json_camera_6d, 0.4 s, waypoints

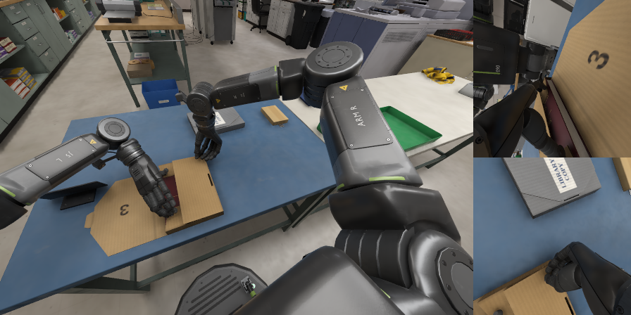R -138 -8 587, -41 86 29, 46 -8 88, 0, tips 15 37 125, 21 51 124, 4 53 123, -13 57 122, -27 59 109. L -213 109 502, 48 45 75, -31 -72 62, 96, tips 15 34 108, 20 -126 110, 4 -129 109, -13 -128 107, -30 -123 86. Base. Camera 491, 6 -65 -75
{"right": {"position": [-0.138, -0.008, 0.587], "rotation": [-0.784, -0.501, 0.366, 0.462, -0.077, 0.884], "gripper": 0.000, "thumb": [0.015, 0.037, 0.125], "index": [0.021, 0.051, 0.124], "middle": [0.004, 0.053, 0.123], "ring": [-0.013, 0.057, 0.122], "little": [-0.027, 0.059, 0.109]}, "left": {"position": [-0.213, 0.109, 0.502], "rotation": [-0.820, 0.535, 0.203, -0.313, -0.717, 0.623], "gripper": 0.096, "thumb": [0.015, 0.034, 0.108], "index": [0.020, -0.126, 0.110], "middle": [0.004, -0.129, 0.109], "ring": [-0.013, -0.128, 0.107], "little": [-0.030, -0.123, 0.086]}, "base": [0.000, 0.000, 0.000]}

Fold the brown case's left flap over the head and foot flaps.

{"right": {"position": [-0.135, -0.006, 0.590], "rotation": [-0.784, -0.498, 0.370, 0.464, -0.076, 0.882], "gripper": 0.007, "thumb": [0.015, 0.037, 0.125], "index": [0.022, 0.061, 0.126], "middle": [0.004, 0.059, 0.127], "ring": [-0.013, 0.057, 0.122], "little": [-0.027, 0.059, 0.109]}, "left": {"position": [-0.240, 0.103, 0.461], "rotation": [-0.904, 0.368, 0.218, -0.185, -0.796, 0.577], "gripper": 0.096, "thumb": [0.016, 0.017, 0.117], "index": [0.021, -0.117, 0.115], "middle": [0.004, -0.123, 0.112], "ring": [-0.013, -0.123, 0.111], "little": [-0.029, -0.119, 0.090]}, "base": [0.000, 0.000, 0.000]}
